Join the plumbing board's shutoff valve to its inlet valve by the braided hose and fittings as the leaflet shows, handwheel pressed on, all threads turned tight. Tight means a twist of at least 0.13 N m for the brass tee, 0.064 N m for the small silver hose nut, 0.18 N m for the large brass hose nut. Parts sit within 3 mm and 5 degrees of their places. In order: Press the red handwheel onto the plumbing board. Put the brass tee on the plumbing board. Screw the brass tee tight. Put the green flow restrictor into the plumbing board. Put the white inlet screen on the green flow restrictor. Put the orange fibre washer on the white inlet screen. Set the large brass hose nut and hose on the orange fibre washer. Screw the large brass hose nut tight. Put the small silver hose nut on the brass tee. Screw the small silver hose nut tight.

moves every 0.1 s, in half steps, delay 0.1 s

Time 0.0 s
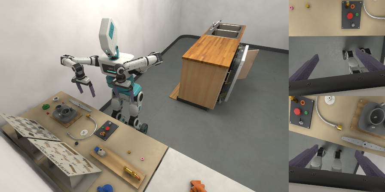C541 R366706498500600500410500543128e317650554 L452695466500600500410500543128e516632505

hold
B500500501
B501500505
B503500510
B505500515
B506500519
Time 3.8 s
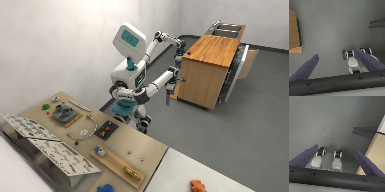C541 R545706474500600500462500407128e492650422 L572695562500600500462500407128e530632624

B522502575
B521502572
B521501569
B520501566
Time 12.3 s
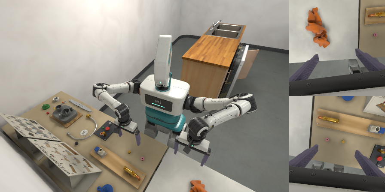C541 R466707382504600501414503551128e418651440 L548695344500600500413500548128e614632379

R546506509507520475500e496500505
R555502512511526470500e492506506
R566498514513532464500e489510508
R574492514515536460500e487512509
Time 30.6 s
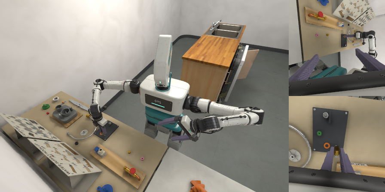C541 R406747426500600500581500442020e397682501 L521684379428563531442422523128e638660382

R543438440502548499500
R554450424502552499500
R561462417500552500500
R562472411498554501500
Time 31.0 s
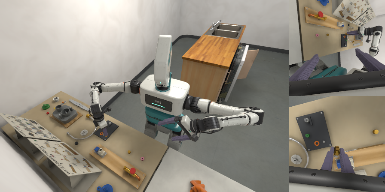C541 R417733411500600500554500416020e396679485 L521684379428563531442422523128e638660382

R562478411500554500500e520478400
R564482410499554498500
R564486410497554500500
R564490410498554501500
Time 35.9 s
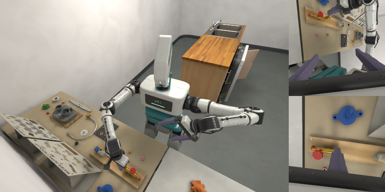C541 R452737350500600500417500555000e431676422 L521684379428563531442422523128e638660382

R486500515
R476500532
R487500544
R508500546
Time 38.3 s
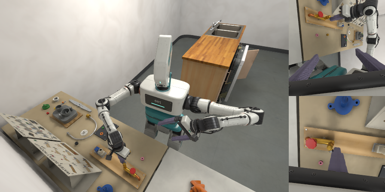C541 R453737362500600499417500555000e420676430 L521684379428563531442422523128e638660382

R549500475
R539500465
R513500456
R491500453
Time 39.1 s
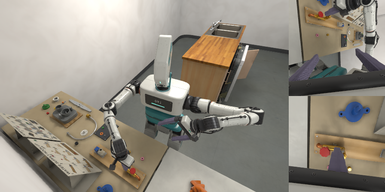C541 R458737349500600501417500555000e434676420 L521684379428563531442422523128e638660382

R453500526e456496529
R461500535e453496534
R486500542e457500533
R508502546e463502531
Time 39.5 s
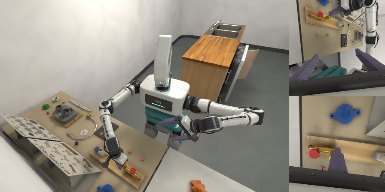C541 R449738353500600500417500555000e426676425 L521684379428563531442422523128e638660382

R526500543e475500523
R536500536e488498511
R543500516
R549500492
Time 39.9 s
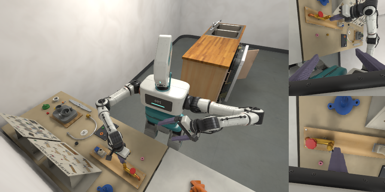C541 R453738362500600499417500555000e420676430 L521684379428563531442422523128e638660382

R547500474
R539500465
R514500458
R492500454
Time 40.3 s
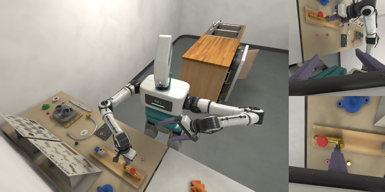C541 R462738358500600500417500555000e427676424 L521684379428563531442422523128e638660382

R473500455
R466500463
R458502486
R455500505
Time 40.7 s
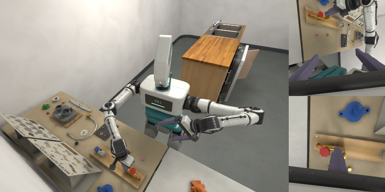C541 R458738349500600501417500555000e434676420 L521684379428563531442422523128e638660382

R466490507
R484480502500502500540
R500470500500510500540
R504466502500522500540e503474500
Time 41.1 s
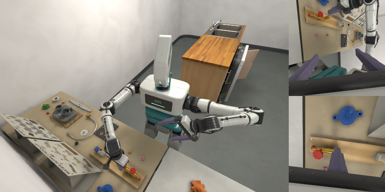C541 R452736350501600500417500556000e431675422 L521684379428563531442422523128e638660382

R506470508500544500540
R508480514500566500521
R510492517500582500500
R513500518500590500500
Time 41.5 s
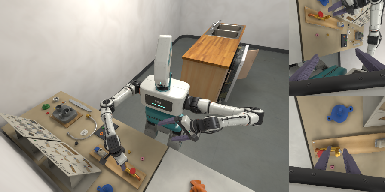C541 R453730351501600500439500579042e430672423 L521684379428563531442422523128e638660382

R513510518500582500500
R509520516502564499500e491504504
R506532508502540499500
R503538505500520500500
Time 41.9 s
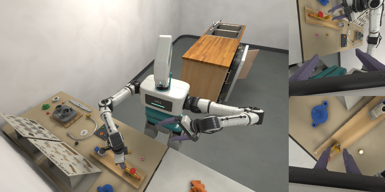C541 R455732355500600500493500600042e427672424 L521684379428563531442422523128e638660382

R501534502500508500500
R500524500
R500512500
hold
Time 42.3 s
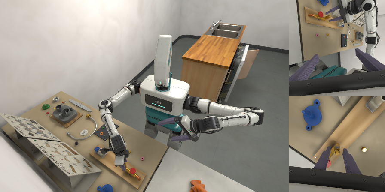C541 R456738356500600500502500600042e426676425 L521684379428563531442422523128e638660382

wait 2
R500500500500500500460
R500500500500500500460
R500500500500500500460
hold
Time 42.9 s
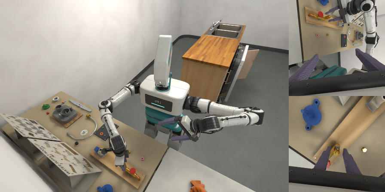C541 R456739356500600500502500600034e426676425 L521684379428563531442422523128e638660382

R500500500500500500477
hold
R500500500500524500500
R500500500500566500500
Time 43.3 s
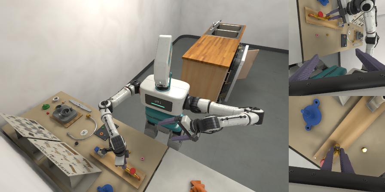C541 R456739356500600500504500600020e426676425 L521684379428563531442422523128e638660382

R500500500500582500500e500496500
R500500500500572500500
R500500500500558500500
R500500500500546500500
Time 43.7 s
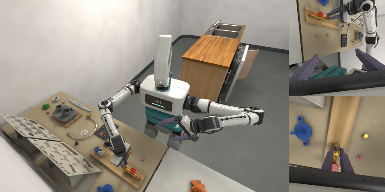C541 R456739356500600500554500584020e426676425 L521684379428563531442422523128e638660382

R500500500500532500500
hold
hold
hold
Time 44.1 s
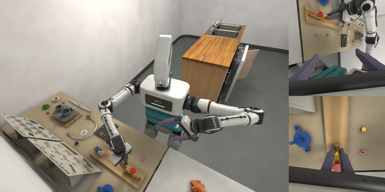C541 R456739356500600500569500573020e426676425 L521684379428563531442422523128e638660382

R500500500500502500516
hold
hold
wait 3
R500492500
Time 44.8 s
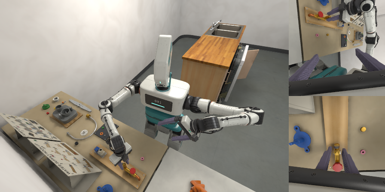C541 R456739356500600500569500572036e426676425 L521684379428563531442422523128e638660382

R498482501
R493470510500498500495
R483460524500496500500
R469464546500492500500e457476540
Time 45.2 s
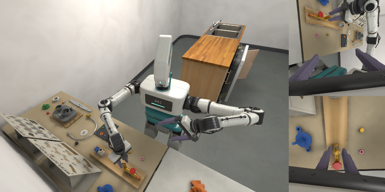C541 R455734357500600500568500573036e425674426 L521684379428563531442422523128e638660382

R454478570500488500500
R444490587502486499500
R440498595502486499500
R439506597502484499500
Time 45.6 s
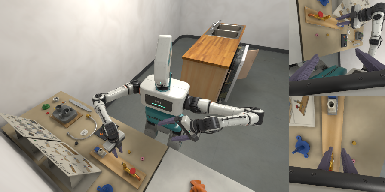C541 R444730373500600499562501579031e413671438 L521684379428563531442422523128e638660382

R439508597503484500500
R438508596503486500500e455506596
R438510596503486498500e461506604
R438514596503484498500
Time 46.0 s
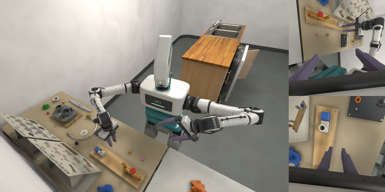C541 R431731394500600499553501585031e401674459 L521684379428563531442422523128e638660382

R438516596503484500500
R438518596501484502500
R438518596503484500500
R439522593503486500500
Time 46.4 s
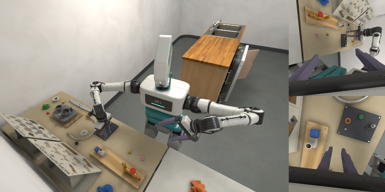C541 R418735415500600499542501591031e396677484 L521684379428563531442422523128e638660382

R440526592502486499500
R443534589502484499500
R446544585501484502500
R452552574501486502500
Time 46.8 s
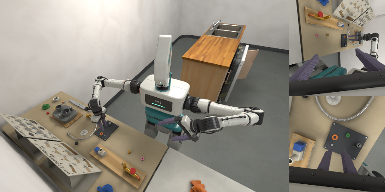C541 R405741435501600499531500595031e399680507 L521684379428563531442422523128e638660382

R463558556501488502500
R477552536501492502500
R488538518502496499500
R495522506
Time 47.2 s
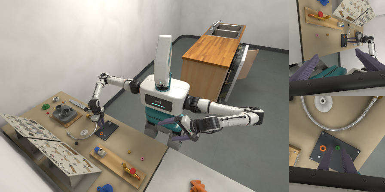C541 R399753446500600500523500597031e404681520 L521684379428563531442422523128e638660382

hold
hold
hold
hold
R500504500
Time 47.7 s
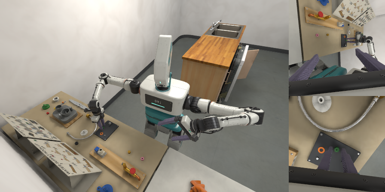C541 R398755446501600500523500597031e404681520 L521684379428563531442422523128e638660382

R499510498500500503500
R499514498
R500512500
R500508500
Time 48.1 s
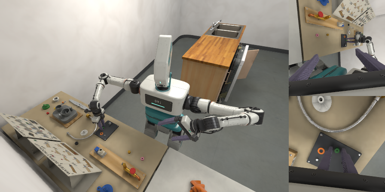C541 R398757446499600500523500597031e404681520 L521684379428563531442422523128e638660382

hold
hold
R500500500500500500469
hold
hold
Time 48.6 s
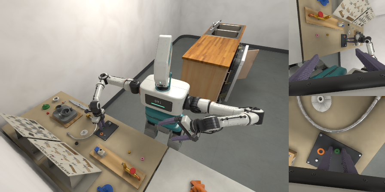C541 R398757446499600500523500597030e404681520 L521684379428563531442422523128e638660382

hold
hold
hold
R500488500
R500472497500498500500
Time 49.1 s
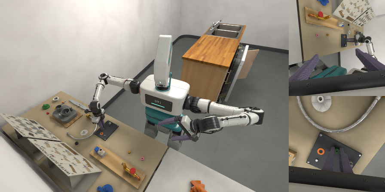C541 R398757446500600500523500597016e404681520 L521684379428563531442422523128e638660382

R504450488500494500500
R507436475500490500500
R511432453500484500500
R513436429500478500500
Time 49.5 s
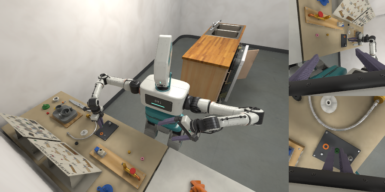C541 R399746442499600499518501598016e403681518 L521684379428563531442422523128e638660382

R518450411502476499500e472486405 Le500500500
R521464402500476500500
R520474397498476501500
R523482395500476500500
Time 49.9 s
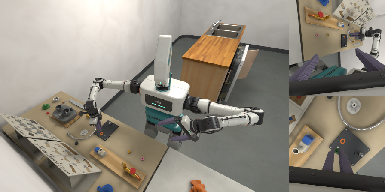C541 R403736422500600500500500600016e397678499 L521684379428563531442422523128e638660382

R522488393498476501500
R522494393498476501500
R520498400498476501500e516488402
R517504410498480501500
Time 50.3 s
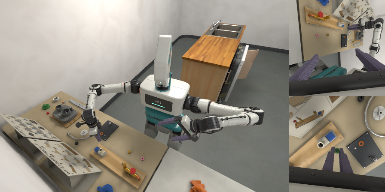C541 R408733399500600501481499598016e397677475 L521684379428563531442422523128e638660382

R513506432498484501500
R507506455498490501500
R502504479
R501502494497498500500
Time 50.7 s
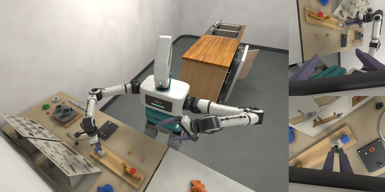C541 R410734386499600501471499596016e401676460 L521684379428563531442422523128e638661382

hold
hold
R498510501
R498518501
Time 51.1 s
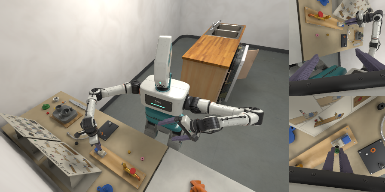C541 R410734386500600500471500596016e401676460 L521684379428563531442422523128e638661382

R498526501
R497530500
R500524500
R500514500
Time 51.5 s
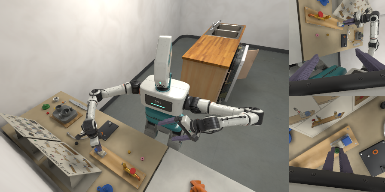C541 R410740386500600500471500596016e400678460 L521684379428563531442422523128e638661382

R500506500
hold
hold
R500500500502500499511
hold
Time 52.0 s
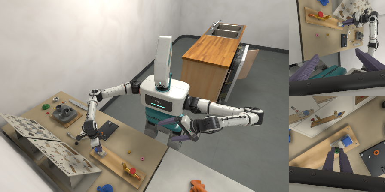C541 R410741386500600500471500596016e400679461 L521684379428563531442422523128e638661382

hold
R500500500
hold
hold
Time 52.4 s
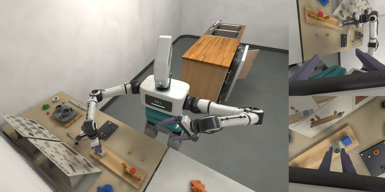C541 R410741386500600500471500596027e400679460 L521684379428563531442422523128e638661382

R501498502
R501494512
R500490527
R499486554
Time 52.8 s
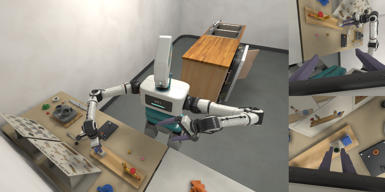C541 R410741387500600500471500596027e400679461 L521684379428563531442422523128e638661382

R501488580
R502494602e481498597
R503500611e487500605
R502506614e496502611
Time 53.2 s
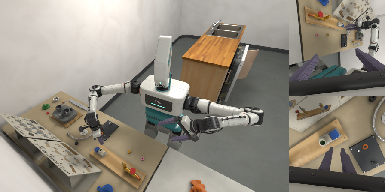C541 R410739403500600500471500596027e396679477 L521684379428563531442422523128e638660382

R502510616e504506613
R501510615
R502514614
R502520614
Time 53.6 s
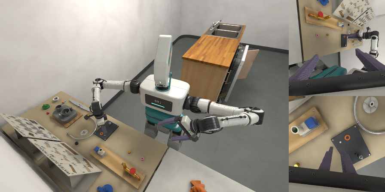C541 R411740428500600499471501596027e397680502 L521684379428563531442422523128e638660382

R502524609
R501532595
R502538572
R501534543
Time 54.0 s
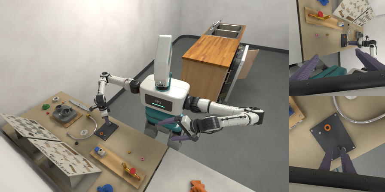C541 R411745451500600500471500596027e407680526 L521684379428563531442422523128e638660382

R500526520e511504519
R500514507e503506508
hold
hold
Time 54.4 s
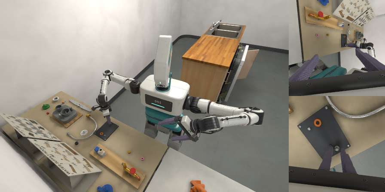C541 R412751457500600500471500596027e411680532 L521684379428563531442422523128e638660382

hold
R499506498
R499512498
R499514498
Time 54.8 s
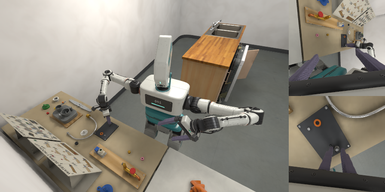C541 R411752457500600500471500596027e410680532 L521684379428563531442422523128e638660382

R499514498
hold
hold
hold
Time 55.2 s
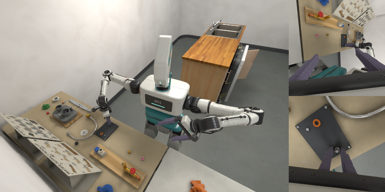C541 R411754456500600500471500596027e410680531 L521684379428563531442422523128e638660382

R501500502498500501473
hold
R500502500
hold
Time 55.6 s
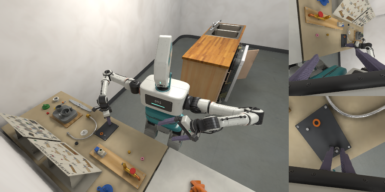C541 R411754457500600500471500596013e411680532 L521684379428563531442422523128e638660382

hold
hold
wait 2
R500486497
R499468491
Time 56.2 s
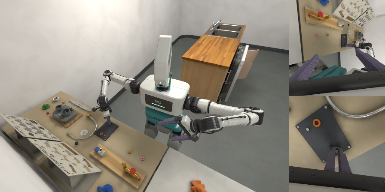C541 R411754457500600500471500596010e410680532 L521684379428563531442422523128e638660382

R499446474
R499432454
R499432430
R498442408
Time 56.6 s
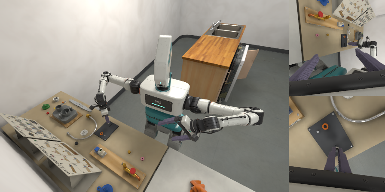C541 R411742449499600499471500596010e407680526 L521684379428563531442422523128e638660382

R498456394e458488383
R499466388e469482380
R498476386e479480385
R496482385e489488385
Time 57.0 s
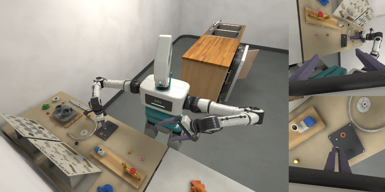C541 R411732426500600501471499596010e397678502 L521684379428563531442422523128e638660382

R497488382e499488388
R497494382e507492389
R496498387e515498396
R497504399e519498410
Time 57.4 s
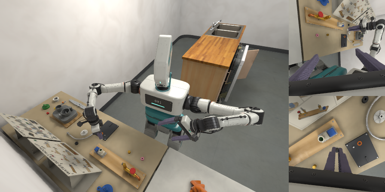C541 R410730404500600501471499596010e397676476 L521684379428563531442422523128e638660382

R497508424e520496432
R497508451
R497504475
hold
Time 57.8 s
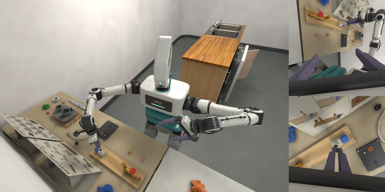C541 R410731387500600501471499596010e401675460 L521684379428563531442422523128e638661382

hold
hold
hold
R500510500
R500520500
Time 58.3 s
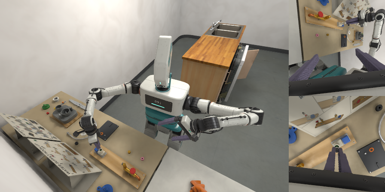C541 R409731386500600500471500596010e401675460 L521684379428563531442422523128e638661382

R501528502502500499500
R501532502
R500530500
R500526500
